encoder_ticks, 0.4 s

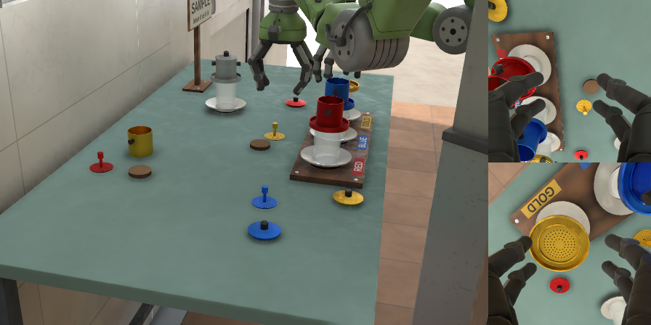R joints -5 -26 48 91 119 149 36, 398 -173 134, 0 0 -100, 4 100 0, 84, tips 19 -51 147, 18 49 147, -18 49 147, -18 -51 147. L joints -19 -51 73 92 117 153 -16, 323 111 184, -1 -1 -100, 87 49 -2, 60, tips 19 38 146, 18 -38 147, -18 -38 146, -18 38 147. Torso joints 805. Base. Camera -510 994 557, 66 -62 -42, -68 -74 2
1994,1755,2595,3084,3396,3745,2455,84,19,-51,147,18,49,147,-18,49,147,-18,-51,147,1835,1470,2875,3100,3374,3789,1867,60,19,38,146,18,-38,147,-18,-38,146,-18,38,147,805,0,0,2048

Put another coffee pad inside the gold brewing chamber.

1841,1850,2581,3015,3371,3779,2739,54,18,-37,147,18,34,147,-18,35,147,-18,-38,147,1997,1634,2848,2932,3426,3713,1732,61,19,39,146,18,-38,147,-18,-39,146,-18,39,147,802,0,0,2048
